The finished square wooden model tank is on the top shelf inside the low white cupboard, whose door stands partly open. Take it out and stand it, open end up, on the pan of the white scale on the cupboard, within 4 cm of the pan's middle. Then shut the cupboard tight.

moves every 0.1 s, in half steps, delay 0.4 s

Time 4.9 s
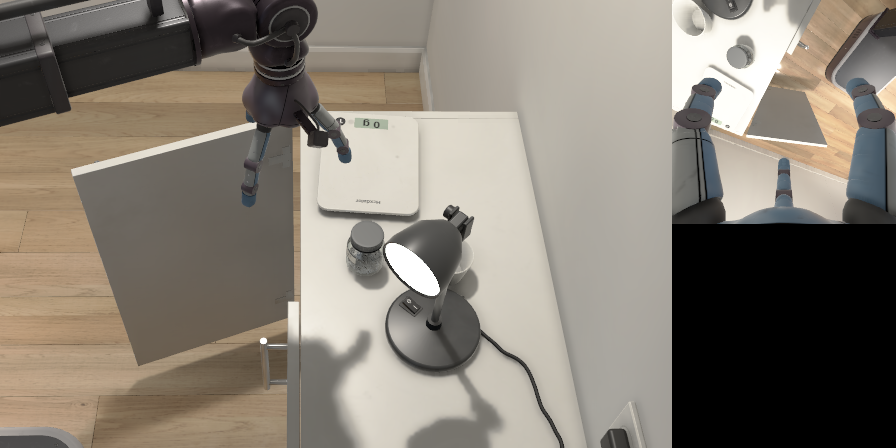C555 R490712428500600500400500497142t500418647i571541647m429541647e467650418

hold
R496500504502504498500
R492500508504512492500
R483498513507522486500
R477498515511532482500
R473496519513538481500
R473494519517542479500
R471492521519544479500
R471490521521544479500
R471488521521544481500
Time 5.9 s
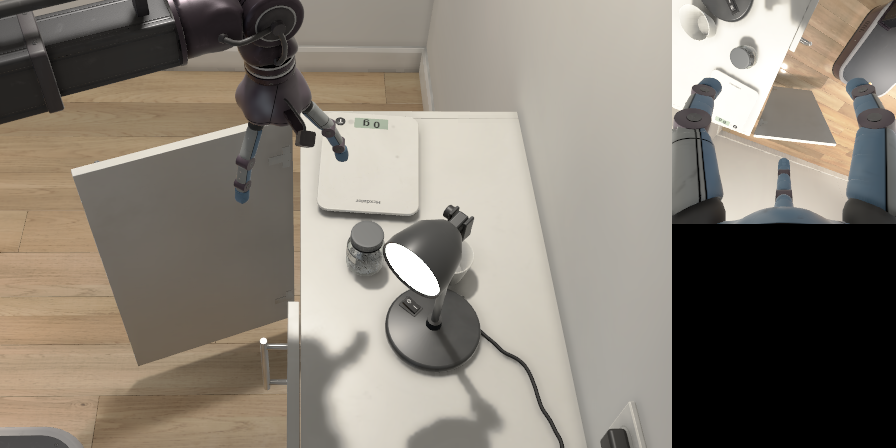C555 R489712429504600502400504504142t500418647i571541647m429541647e462650418

R471486521523544483500
R471484521525544483500
R469482521527544483500
R469480521527544483500
R469480519527544485500
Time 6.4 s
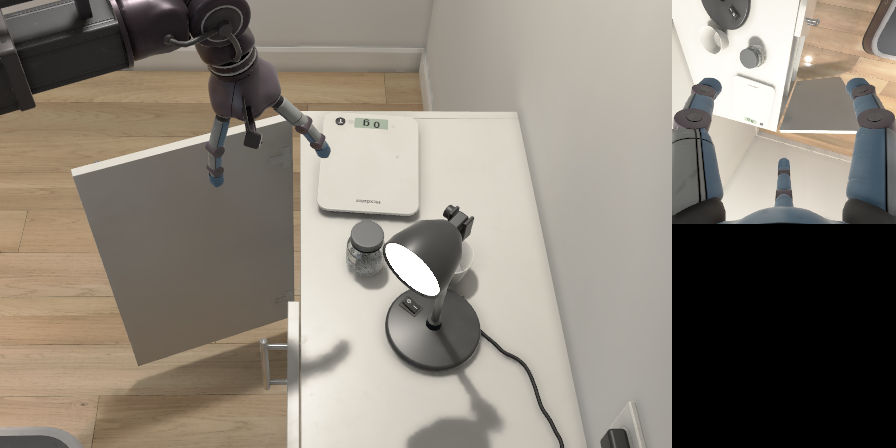C555 R484710434521597510408516535142t500418647i571541647m429541647e448650417

R471478519529542485500
R471476519529542487500
R471474519531542487500
R471474519531542487500
R473474519531540487500
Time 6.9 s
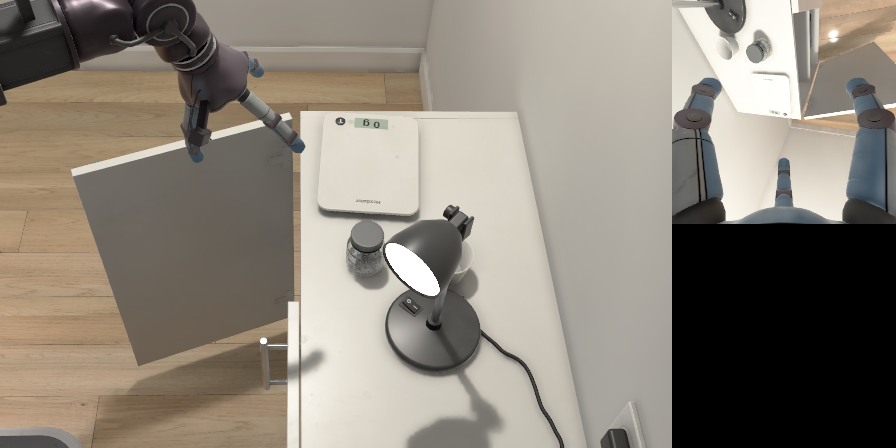C555 R478707438536592518425517563142t500418647i571541647m429541647e434650415

R475476517529536487500
R477478515525530489500
R481482511520524491500
R486486509516518495500
hold
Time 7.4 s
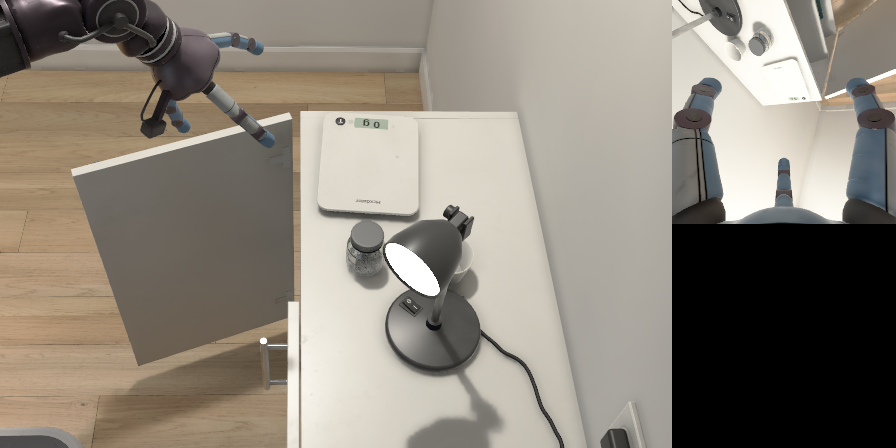C555 R473702442549584523447508584142t500418647i571541647m429541647e422650415

hold
R500498500
hold
hold
Ri502501498m498501498
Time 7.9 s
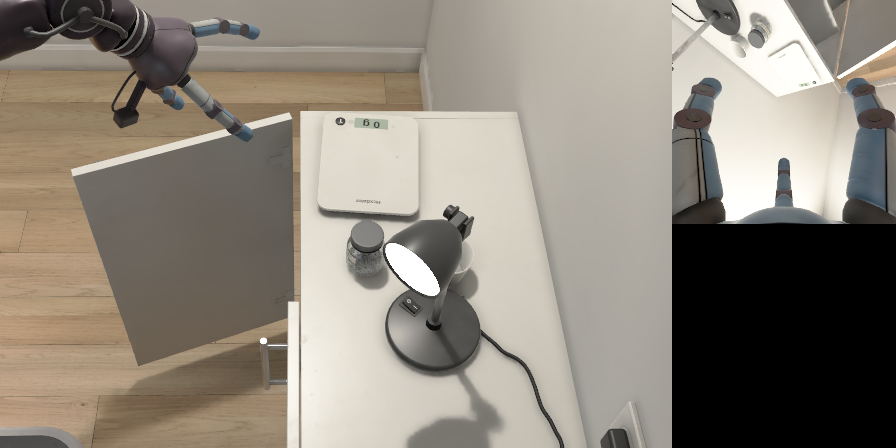C555 R470698444557578525461500592142t500418647i571541647m429541647e414650415

Ri492496503m508496503
Ri492496503m508496503
Ri492496503m508496503
Ri493495502m507495502
Ri493495502m507495502
Ri492495502m508495502
Ri492496502m508496502
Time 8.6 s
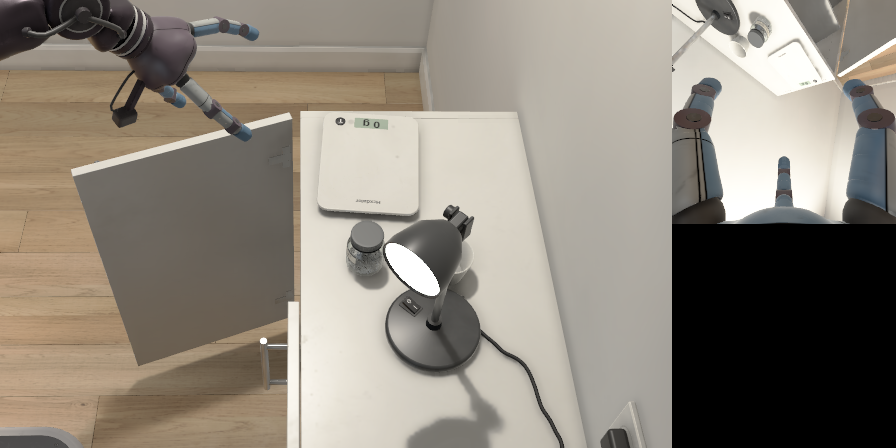C555 R470698444558577525462498593141t500418647i566539648m434539648e413650415

Ri492496501m508496501
Rt500499500i492496501m508496501
Ri492495501m508495501
Rt500499500i492495501m508495501
Rt500499499i492495500m508495500
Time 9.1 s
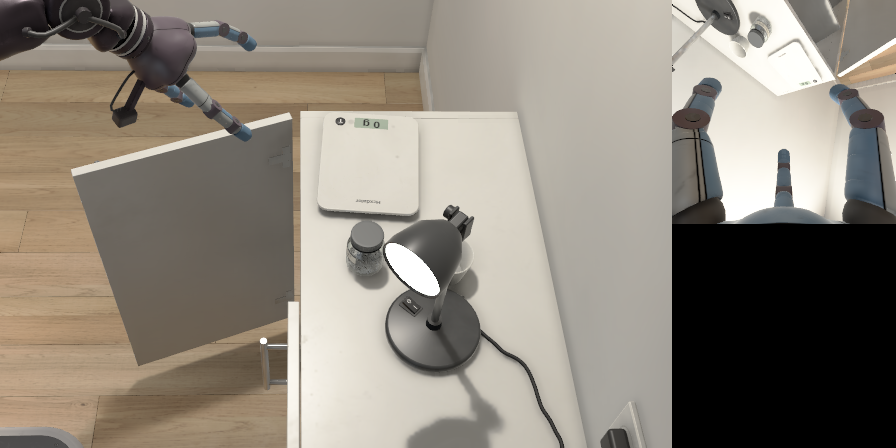C555 R470698444558577525462498593124t500418647i556532651m444532651e413650415

Rt500498499i492496500m508496500
Ri492496500m508496500
R500502500t500500501i492496500m508496500
R500508500t500500501i493495499m507495499e500508500
R500518500t500499500i493495499m507495499e500516500
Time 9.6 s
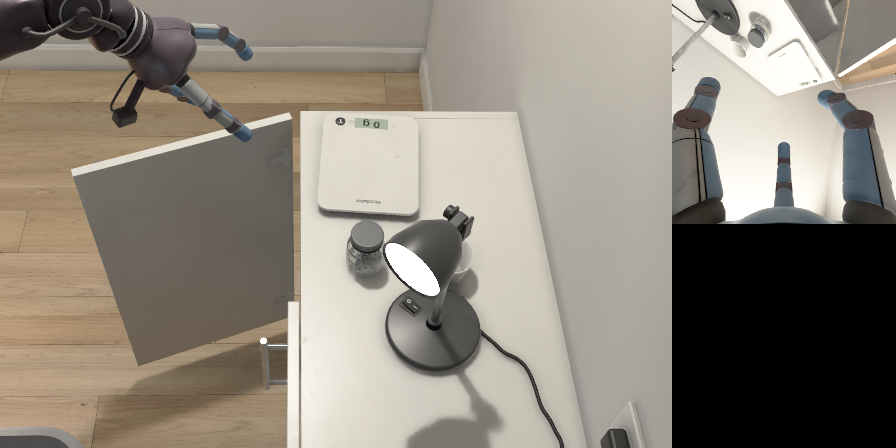C555 R470698444558577525462498593107t500417646i544525652m456525653e413650415

R500528500t500498499i493495499m507495499e500528500
R500536500t500498499i492496499m508496499e500536500
R500546500t500498499i492496498m508496498e500546500
R500554500i492496498m508496498e500554500
R500562500i493496498m507496498e502558502
